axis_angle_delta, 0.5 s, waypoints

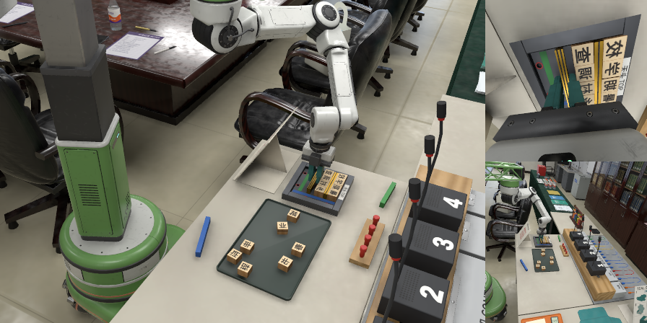R 653 -62 36, 0 0 -100, 92 -40 0, 15. Base. Camera 429 -1313 1042, -1 80 -61, 100 3 3

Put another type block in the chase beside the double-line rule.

position: -1.5 -4.7 5.4; rotation: 0.92 0.37 -0.10 0.4; gripper: 3.9
base: 0.0 0.0 0.0
